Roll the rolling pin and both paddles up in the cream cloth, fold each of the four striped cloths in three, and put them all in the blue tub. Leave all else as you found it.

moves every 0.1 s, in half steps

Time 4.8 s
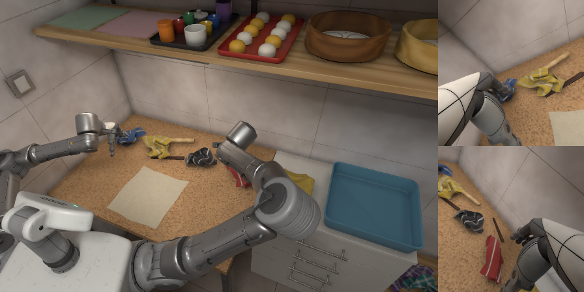C545 R507693433500600500503500600104t509490633i525612635m507613635r489613631e526619324 L375702469500600500497500400104t509510633i525388635m506387635r489387631e292678417

R498498497 L499498498
Li499500500m500502500
Li497500500m499521498r499511501
Li494500500m498547484r499545493
Li493500500m500558458r500563468
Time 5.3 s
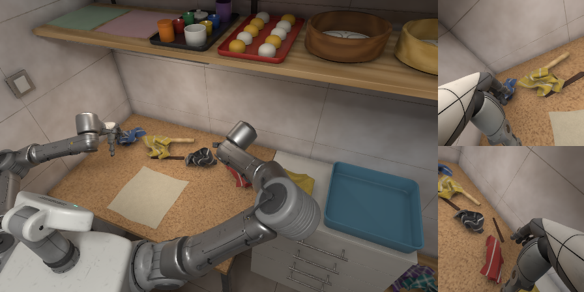C545 R507693433500600500503500600104t509490633i525612635m507613635r489613631e526619324 L376702469500600500497500400088t509510633i520388635m505424626r487418629e293678418

L496498498m501541454r501553444
Lm502517467r502524450
Lr501505473
Lm500501493r500500492
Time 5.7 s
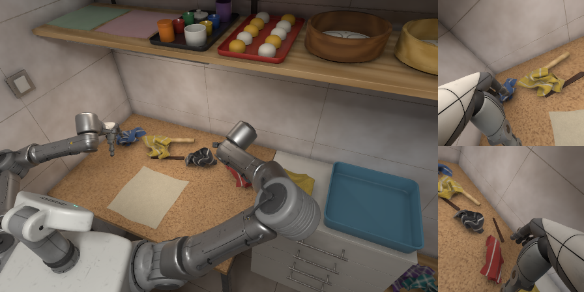C545 R507693433500600500503500600104t509490633i525612635m507613635r489613631e526619324 L375702469500600500497500400073t509510633i517389635m507453584r489457573e292678417

Lm500500495r500500498
Ri499500500m500498500 Lr500500499
Ri497500500m499479498r500489501
Ri494500500m498453484r499455493
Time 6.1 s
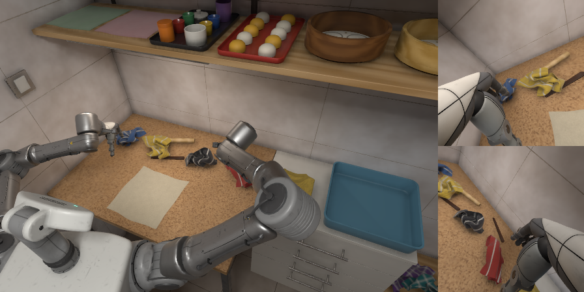C545 R507693433500600500503500600100t509490633i523612635m506599634r489606632e526619324 L375702469500600500497500400073t509510633i517389635m507453580r489457572e292678417

Ri493500499m500442458r499437468
Rm501459454r500447443
Rm502483467r500476450
Rr501495477
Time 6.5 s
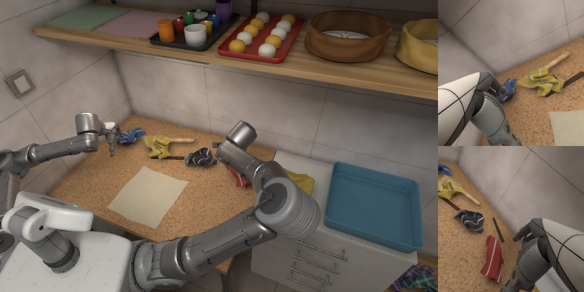C545 R507693433500600500503500600074t509490633i517612634m506548586r488543576e526619324 L375702469500600500497500400073t509510633i517389635m507453580r489457572e292678417

Rm500499493r502499493
Rm500500495r501500497
hold
hold
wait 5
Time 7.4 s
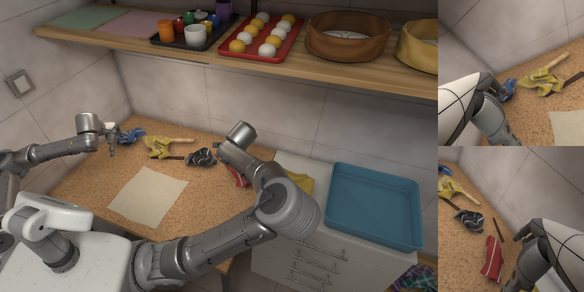C545 R507693433500600500503500600074t509490633i517612634m507547580r489543572e526619324 L375702469500600500497500400073t509510633i517389635m507453580r489457572e292678417

Re509512504
Re531538503
Re551564505
Re557578507
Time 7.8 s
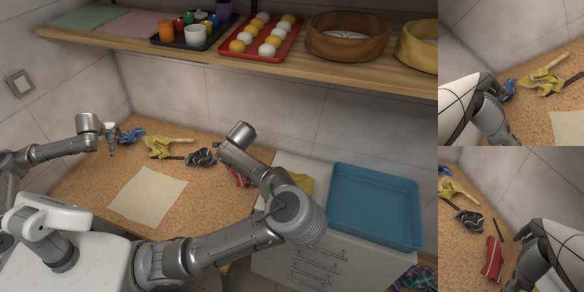C545 R507693433500600500503500600074t509490633i517612634m507547580r489543572e532626323 L375702469500600500497500400073t509510633i517389635m507453580r489457572e292678417

Re553582512
Re546580513
R497500499t501505501i500492502e545588523 L502500499t501495501i500503501
R497510506499504498500t501508501i499488502e551620542 L512506500t501492501i499506501
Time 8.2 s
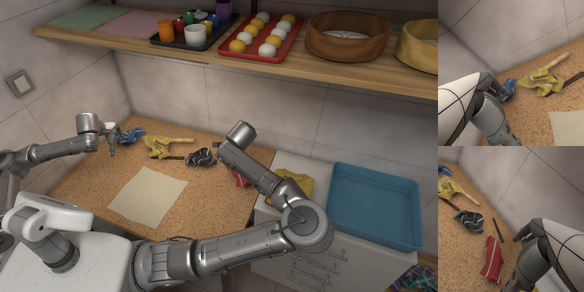C545 R507693434500600500504500600069t509493634i517608635m507547580r489543572e541642326 L376702469500600500497500400069t509507634i517391635m507453580r489457572e293678418

R497522515500510500500t502510500i500486501e548640560 L526512506t502490500i500509500
R496532525500512500500t502510500i500488499e532632574 L540518510t502490500i500510500
R494538533500516500500t502510499i500490495 L545522511t502490499i500509499
R489538541501518497500t502510496i500491492 L552524510t502490496i500510496
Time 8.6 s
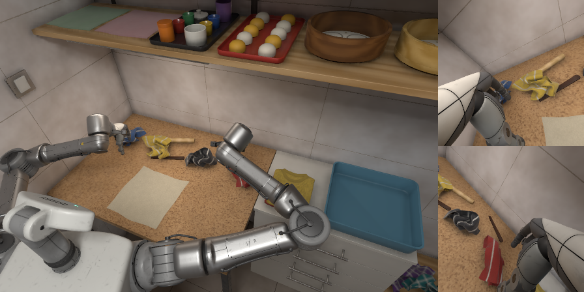C545 R506700440499600500514500599047t511506633i516591633m507547580r489543572e548666338 L385706471500600499497499400049t511494633i517404635m507453580r489457572e299680421

R487540546501518497500t503510493i500491490 L553526512t502490493i499510493
R489540550502518499500t502510490i500491492 L554526513502502499500t503490490i500510490
R489540550502520499500t502510492i500490496 L551526513t502490492i500509492
R489538550500520500500t502510495i501491499 L550526511t502490495i501509495
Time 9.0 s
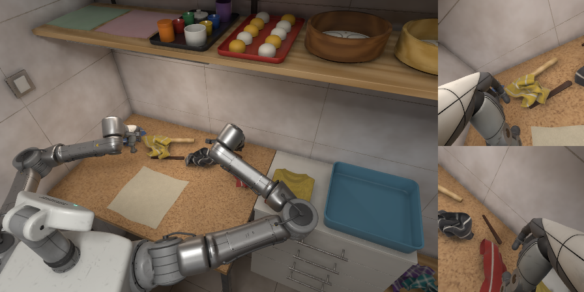C545 R504708450500600500525500597030t514518624i517580623m507547580r489543572e547680353 L395711474500600500496500400031t514482624i516417625m507453580r489457572e310683424

R490534552500520500500t501508498i500496500 L546524513t501492498i500504498
R489530554502520499500i500497500 L545522514i500503500
R489528557501520497500t500504500 L544520512502502499500t499501502i500502500
R489526557501520497500t499497502i501495499r500500499 L543520510t499500503i502510498m500500498r500499498
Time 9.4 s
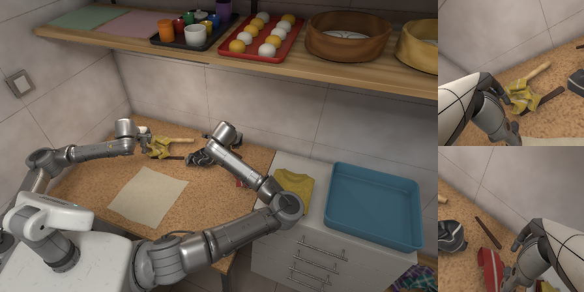C545 R503715461500600500539500592019t516526622i517575624m507547580r489543572e541690367 L404717477500600500496500400022t515475622i517422624m507453580r489457572e319686426

R488524560502520499500t500499500i500499500 L541518511t499506500i500502500m500501500r500500499e540506505
R488522560502520499500t500502500 L538518511t500501498m500500501e540504505
R489522561502520499500 L536518512502502499500i499497501r500500501e540504505
R489524561502520499500 L536520512t501495499
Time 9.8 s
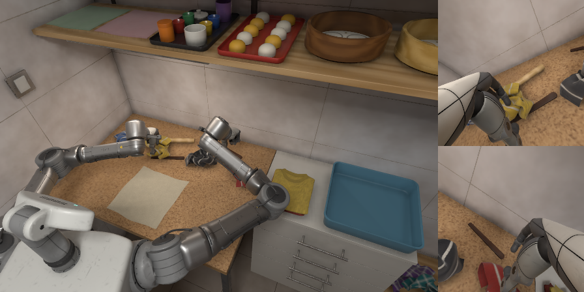C545 R501720474500600500552500585018t516526622i517573623m507547580r489543571e533696380 L413721480500600500495500400023t515478622i517425624m507453580r489457571e327687427

R490524559502518499500r500500501 L536520514t500491498i501508497m500500499r500500499
R492526555502516499500 L535524513t500499500i500501500m500501500r500500501
R495530551502514499500 L536528514t500500501m500501500r500500501
R498536549502514499500 L534534515i499496501m500500501r500500501
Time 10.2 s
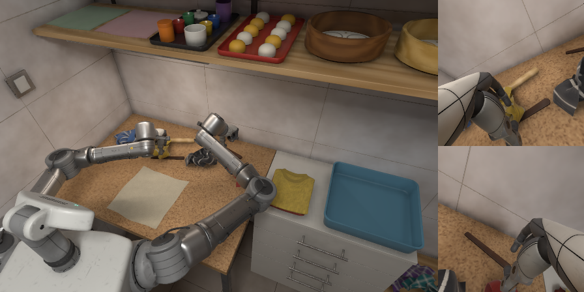C545 R499727488500600499563500578017t516527622i517574623m507547580r489543572e524700390 L422727484500600500494500400018t516474622i517426623m507454580r489456572e335689428

R498540545502512499500 L530540517
R499542539502510499500 L528540516i500499500
R502538531503506501500 L525538516
R501530522503504501500 L519532512
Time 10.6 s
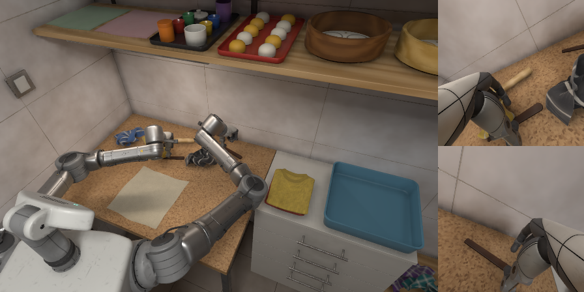C545 R499736496500600500568500574017t516527622i517574624m507547580r489543572e518703396 L428736488500600500494500400019t516474623i517425623m507453581r489456572e343693427

R502520515502504499500 L511522507
R499508507 L504508502
hold
hold
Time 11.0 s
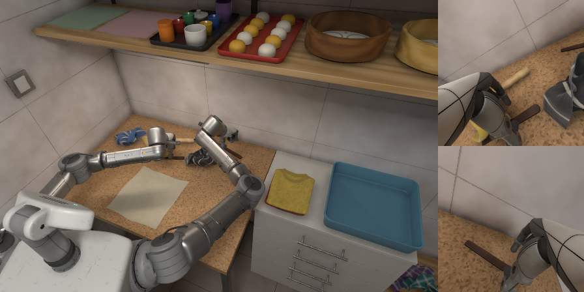C545 R499738498500600500569500573017t516527622i517574623m507547580r489543572e516705397 L429738488500600500494500400019t516474623i517425623m507453581r489456572e345695427

hold
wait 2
R498496497 L496496498
R497494495
hold
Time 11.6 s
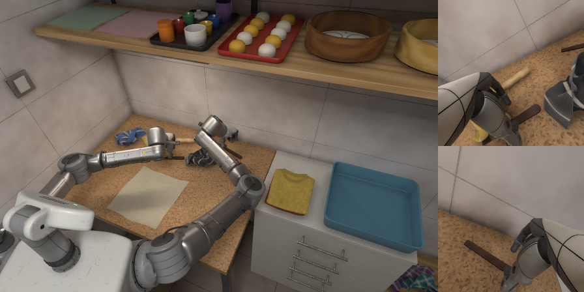C545 R499738498500600500569500573017t516527622i517574624m507547580r489543572e516705397 L429738488500600501494501400019t516474623i517425623m507453581r489456572e345695427

L498498497
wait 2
R497502499 L497500499
R497506499 L497506499499502498500
R498516501e497502502 L496514500
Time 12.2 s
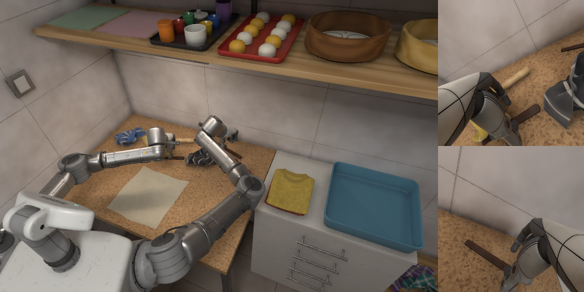C545 R499738498500600500569500573017t516527622i517574623m507547580r489543572e516705397 L429739488500600500494500400019t516474623i517425623m507453581r489456572e344695427

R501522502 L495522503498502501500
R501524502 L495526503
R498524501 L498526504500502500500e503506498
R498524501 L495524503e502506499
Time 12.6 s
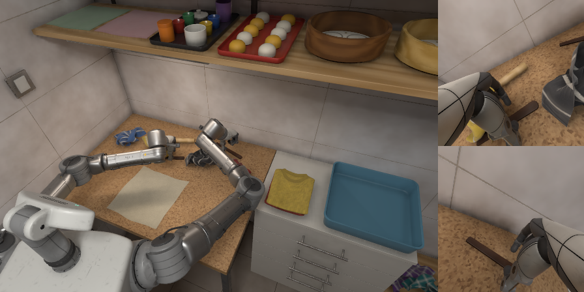C545 R500743498500600500569500573017t516527622i517574623m507547580r489543572e515706397 L429743489500600499493499400019t516474623i517425623m507453581r489456572e344697426

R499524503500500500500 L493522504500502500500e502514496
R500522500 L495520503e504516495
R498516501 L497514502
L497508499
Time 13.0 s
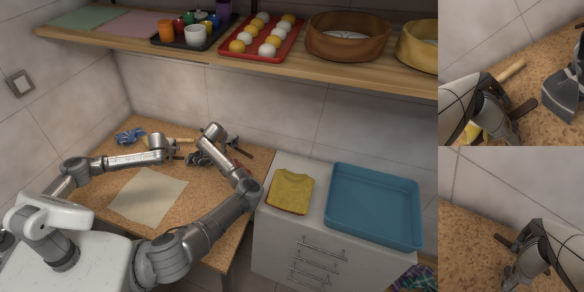C545 R500749499500600500569500573017t516527622i517574623m507547580r489543572e515709397 L428748491500600499492499400019t516474623i517425623m507453581r489456572e344699426

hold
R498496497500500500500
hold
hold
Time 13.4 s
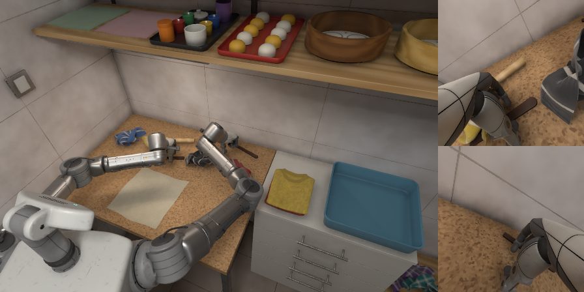C545 R500749499500600500569500573017t516527622i517574623m507547580r489543572e514709397 L428749490500600499492499400019t516474623i517425623m507453581r489456572e344700426

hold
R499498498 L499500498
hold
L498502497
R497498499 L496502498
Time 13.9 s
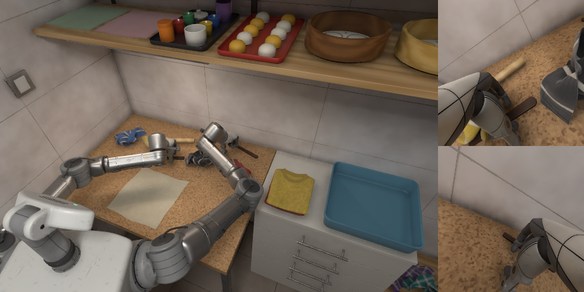C545 R500749499500600500569500573017t516527622i517574623m507547580r489543572e514709397 L428750490500600499492499400019t516474623i517425623m507453581r489456572e344700426

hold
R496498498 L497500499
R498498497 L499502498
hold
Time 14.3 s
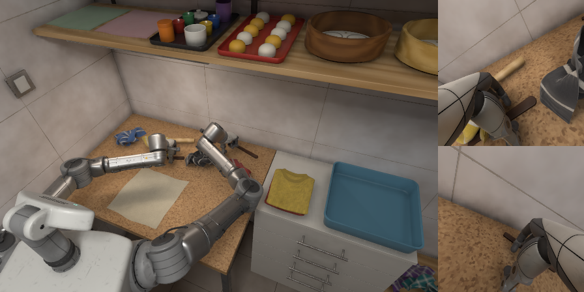C545 R500749499500600500569500573017t516527622i517574623m507547580r489543572e514709397 L428750491500600499492499400019t516474623i517425623m507453581r489456572e344700425

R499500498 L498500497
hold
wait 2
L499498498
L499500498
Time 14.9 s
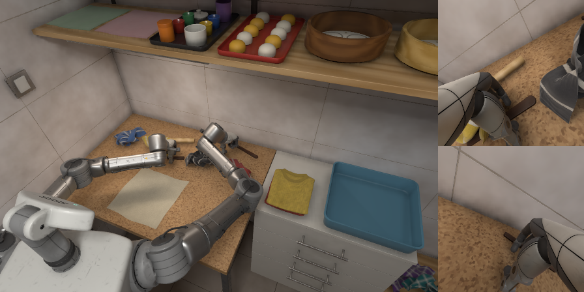C545 R500750499500600500569500573017t516527622i517574623m507547580r489543572e514709397 L428751490500600499492499400019t516474623i517425623m507453581r489456572e344701425

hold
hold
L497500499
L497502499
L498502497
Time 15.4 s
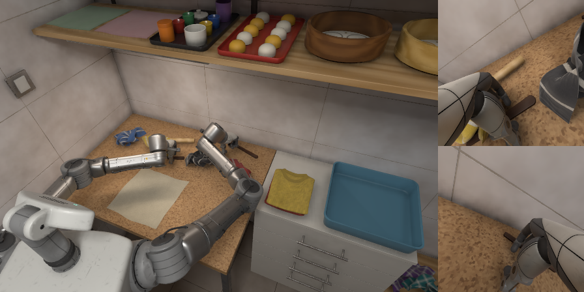C545 R500750499500600500569500573017t516527622i517574624m507547580r489543572e514709397 L428751491500600499492499400019t516474623i517425623m507453581r489456572e345701425

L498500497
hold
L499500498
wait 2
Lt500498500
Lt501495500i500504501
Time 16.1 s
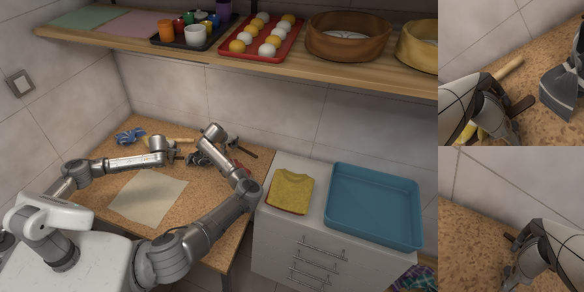C545 R500750499500600500569500573017t516527622i517574623m507547580r489543572e514709397 L428752491500600499492499400018t516473623i517425623m507453581r489456572e345701425

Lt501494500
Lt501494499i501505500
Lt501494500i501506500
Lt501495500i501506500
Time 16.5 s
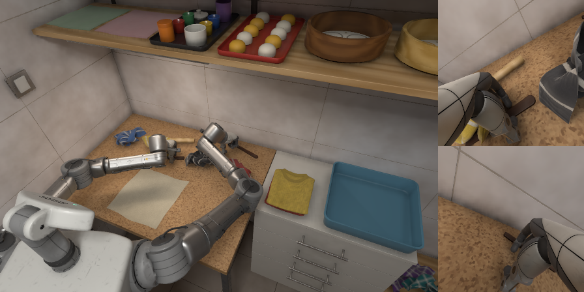C545 R500750499500600500569500573017t516527622i517574623m507547580r489543572e514709397 L428751491500600500492500400009t517466622i518429624m507453581r489456572e345701425

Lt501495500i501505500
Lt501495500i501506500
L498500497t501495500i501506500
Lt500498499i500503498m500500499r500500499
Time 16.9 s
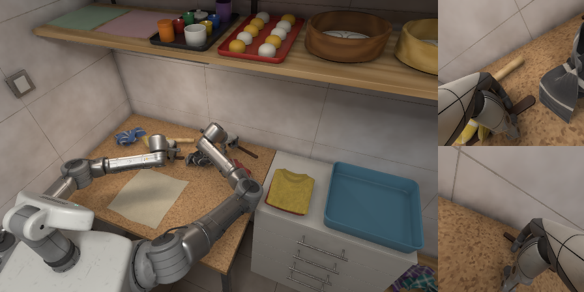C545 R500750499500600500569500573017t516527622i517574623m507547580r489543572e514709397 L428751491500600500492500400004t517462623i519432625m507453581r489456572e345701425

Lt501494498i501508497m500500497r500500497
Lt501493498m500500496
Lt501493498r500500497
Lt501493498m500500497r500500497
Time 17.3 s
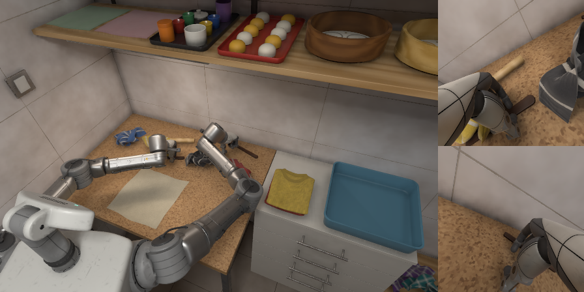C545 R500750499500600500569500573017t516527622i517574623m507547580r489543572e514709397 L428751491500600499492499400003t518462623i518432624m507453577r489456568e345701425

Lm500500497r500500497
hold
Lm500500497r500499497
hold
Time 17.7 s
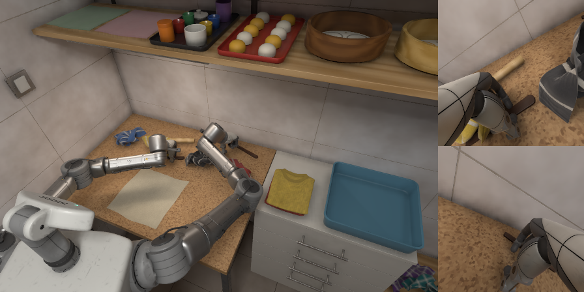C545 R500750499500600500569500573017t516527622i517574623m507547580r489543572e514709397 L428751491500600499492499400003t518462623i518432624m507453573r489456565e345701425

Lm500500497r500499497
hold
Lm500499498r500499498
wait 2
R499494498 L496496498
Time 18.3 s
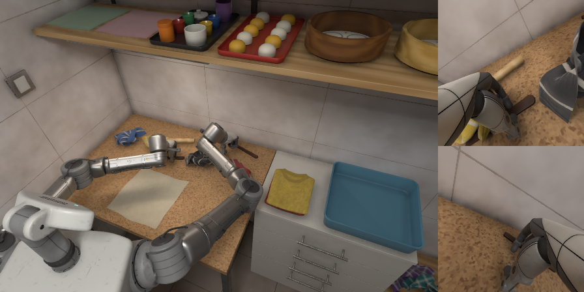C545 R500750499500600500569500573017t516527622i517574623m507547580r489543572e514709397 L428751491500600499492499400003t518462623i518432624m507452570r489454562e345701425

R501490497 L496494498
R501486497 L498490497502500499500
R502484495 L498488497
R503482494 L498486497
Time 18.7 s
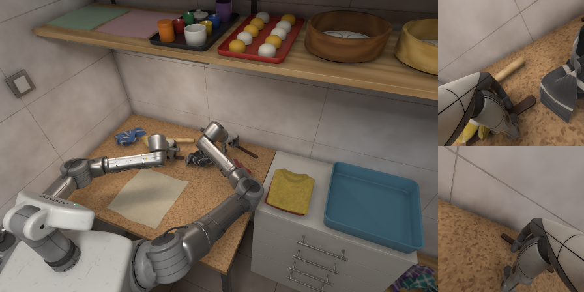C545 R500747499500600500569500573017t516527622i517574623m507547580r489543572e515708397 L428750490500600500492500400003t518462623i519433624m507452570r489454561e344701425

R508484493 L498486497
R514488492 L498488492
R519490489 L498490488500502500500
R524490486500502500500 L499492478
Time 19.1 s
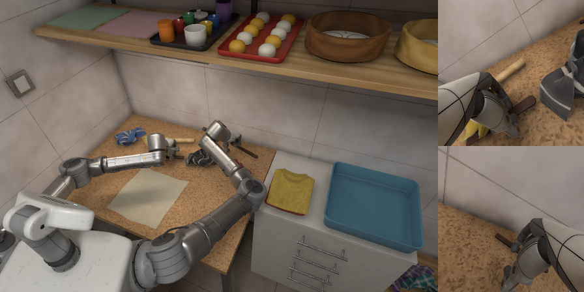C545 R504745497500600500569500573017t516527622i517574623m507547580r489543572e517707395 L428748489500600500491500400003t518462623i519433624m507452570r489454561e343700426

R529490486 L498494469500504500500
R532492484500502500500 L495494464500504500500
R534494483 L493492463500506500500
R532496484 L489492465500506500500
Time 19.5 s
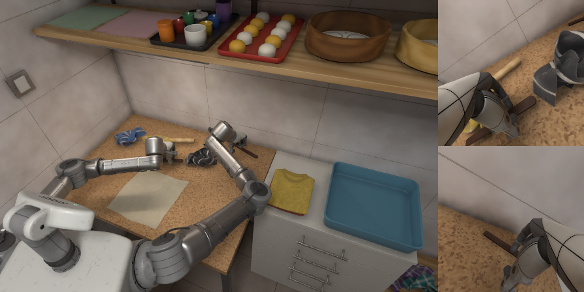C545 R511744495500600500570500572017t516527622i517574623m507547580r489543572e521706392 L427747482500600501488501401003t518462623i519433624m507452570r489454561e339701426

R532496487 L487492466500506500500
R530498488 L486488467497506499500e475496500
R528498489 L483484466498508501500e473492501
R528496489 L482482464500510500500e470492501
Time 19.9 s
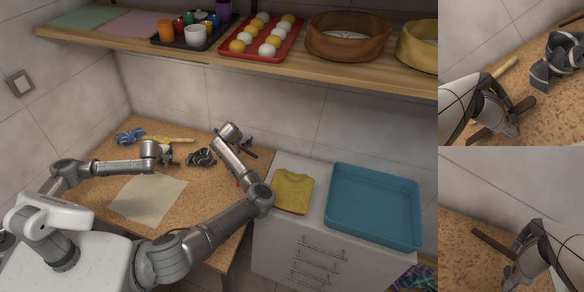C545 R517744493500600500570500572017t516527622i517574624m507547580r489543572e524706389 L424745475500600500483500402003t518462623i519433624m507452570r489454561e334701426

R526498490 L481480462500512500500
R525498491 L482478464500512500500
R522500490 L483480466498512501500
R517498493 L486484471498510501500
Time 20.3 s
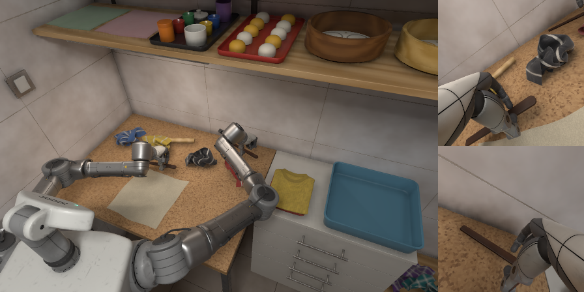C545 R523745491500600500570500572017t516527622i517574624m507547580r489543572e526705386 L421741468500600501474501403003t518462623i519433624m507452570r489454561e327699425

R510498494 L490486478498508501500
R505498497 L493492488
hold
R499498498
hold
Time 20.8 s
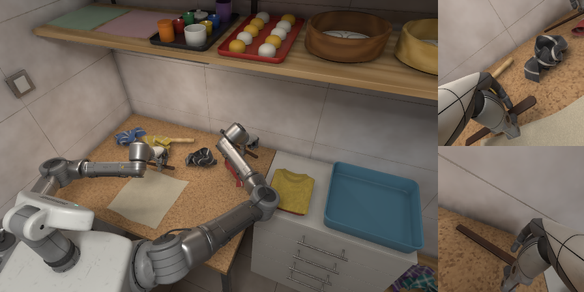C545 R524745491500600500570500572017t516527622i517574623m507547580r489543572e527705385 L420740466500600500472500404003t518462623i519433624m507452570r489454561e325699425

hold
R497498499
R497502499
R498508501
R499510503
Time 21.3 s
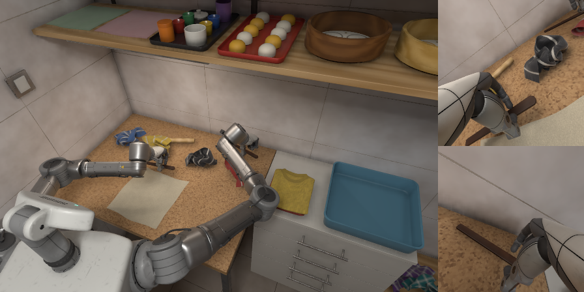C545 R524746491500600500570500572017t516527622i517574624m507547580r489543572e527706385 L420740466500600500472500404003t518462623i519433624m507452570r489454561e325699425

R500512504502498499500
R500512504e496502505
R501512502500498500500
R499510503500498500500
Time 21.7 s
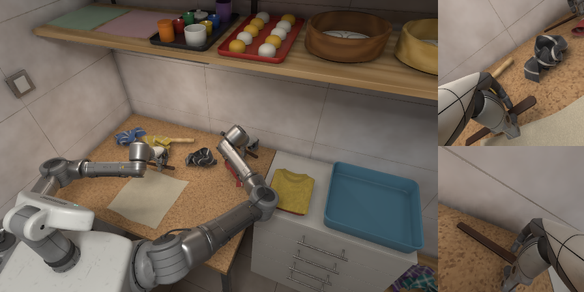C545 R524749492500600500569500572017t516527622i517574623m507547580r489543572e526706386 L420740466500600500472500404003t518462623i519433624m507452570r489454561e325699425

R499508503
R498504501
R500500500
hold
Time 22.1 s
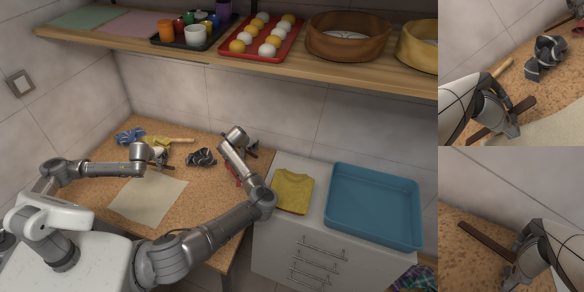C545 R524751493500600500568500573017t516527622i517574623m507547580r489543572e526707386 L420740466500600500472500404003t518462623i519433624m507452570r489454561e325699425

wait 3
R498498497
hold
R499500498
hold
hold
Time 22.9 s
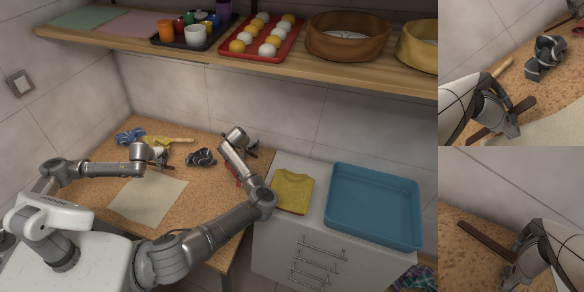C545 R525751493500600500568500573017t516527622i517574624m507547580r489543572e526707386 L420740466500600500472500404003t518462623i519433624m507452570r489454561e325699425

R496498498
hold
hold
R499498498
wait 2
Rt500502500i500499500
Rt501505500i501495501
Rt501505500
